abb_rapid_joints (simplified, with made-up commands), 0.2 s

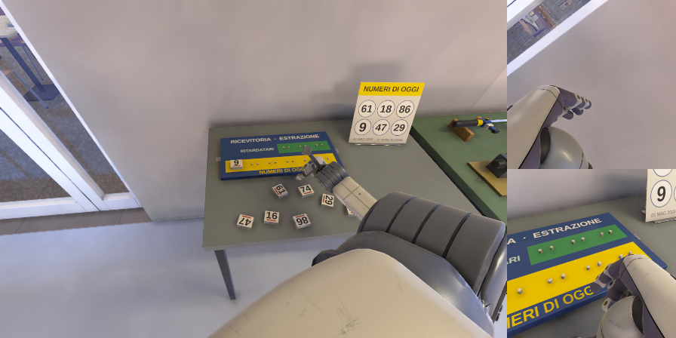R joints -25 34 22 104 9 -48 90, 427 -557 70, 55 14 -82, 24 -97 0, 39, tips 15 10 125, 15 84 125, 6 43 74, -10 40 66, -22 39 60. L joints 42 24 -17 129 -139 55 -74, 528 48 594, 21 -97 11, -98 -21 -4, 96, tips 15 12 123, 21 -106 124, 4 -106 125, -13 -107 122, -28 -104 102. Torso joints 921. Base. Head -40 48. Camera 110 -50 713, 52 -43 -74, -64 -77 0
T_ROB_R: MoveAbsJ [-24.9,33.7,21.8,104.0,8.8,-48.3,90.3], v10, fine, tool0;
T_ROB_R: g_MoveTo 38.9;
T_ROB_R: Set_thumb [15.0,9.6,124.6];
T_ROB_R: Set_index [14.8,83.6,125.2];
T_ROB_R: Set_middle [6.3,43.5,74.0];
T_ROB_R: Set_ring [-9.6,40.1,65.6];
T_ROB_R: Set_little [-21.6,38.8,59.6];
T_ROB_L: MoveAbsJ [42.1,24.4,-17.1,129.0,-138.5,55.1,-73.5], v10, fine, tool0;
T_ROB_L: g_MoveTo 96.0;
T_ROB_L: Set_thumb [15.0,12.0,123.1];
T_ROB_L: Set_index [21.1,-105.6,124.2];
T_ROB_L: Set_middle [4.0,-106.2,125.3];
T_ROB_L: Set_ring [-12.6,-106.9,121.5];
T_ROB_L: Set_little [-28.2,-104.4,102.2];
Set_torso [921.0];
Set_base [0.0,0.0,0.0];
Set_head [-39.6,48.0];

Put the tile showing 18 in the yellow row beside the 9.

T_ROB_R: MoveAbsJ [-29.5,29.2,28.1,105.5,5.4,-47.9,94.1], v300, fine, tool0;
T_ROB_R: Set_thumb [15.2,9.0,124.5];
T_ROB_R: Set_index [14.8,83.8,125.2];
T_ROB_R: Set_middle [6.3,43.5,73.9];
T_ROB_R: Set_ring [-9.7,40.2,64.8];
T_ROB_R: Set_little [-21.1,39.5,59.1];
T_ROB_L: MoveAbsJ [42.3,24.3,-17.2,129.0,-138.6,55.3,-73.4], v10, fine, tool0;
Set_torso [920.1];
Set_base [-0.1,0.0,0.0];
